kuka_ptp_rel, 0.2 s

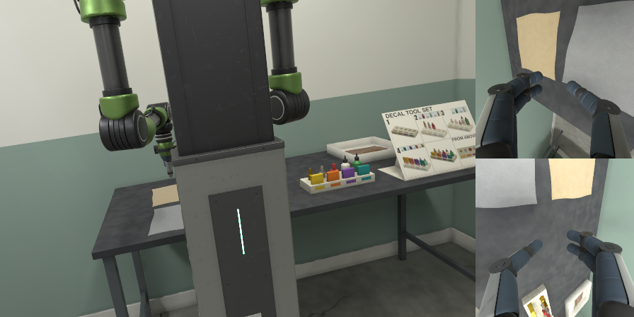R joints -27 -7 104 2 -100 27, 453 -67 987, 59 0 -81, 81 1 59, 37, tips 0 -28 146, 12 27 147, -12 27 147. L joints -15 -11 108 1 -100 16, 452 139 986, 59 0 -81, -81 0 -59, 38, tips 0 28 146, 12 -27 147, -12 -27 147. Torso joints 843. Base. Camera -912 125 1331, 95 -18 -25, -21 -97 -12

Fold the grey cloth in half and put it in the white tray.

R: PTP_REL {A1 0.04, A2 -0.05, A3 0.05, A4 0.01, A5 0.01, A6 -0.04}
R: GRIP(37.1)
L: PTP_REL {A1 -0.08, A2 -0.01, A3 0.03, A4 -0.02, A5 -0.01, A6 0.07}
L: GRIP(37.7)
SET_base({forward -8.2, left 29.7, turn_left -0.01})
